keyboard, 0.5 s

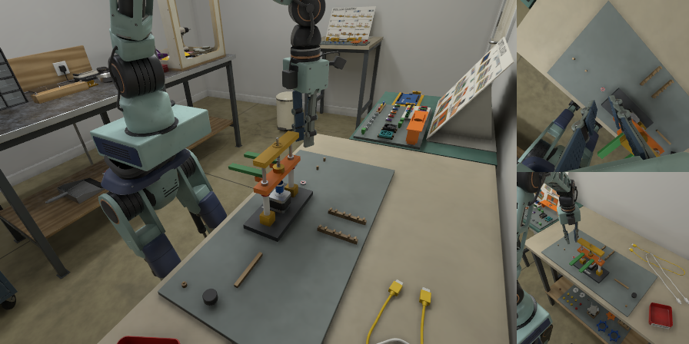R 91 317 658, -1 100 -1, 46 0 -89, 30. Base. Camera 475, -4 53 84, 100 7 0

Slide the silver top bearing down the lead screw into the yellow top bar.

> a1 f90 s1
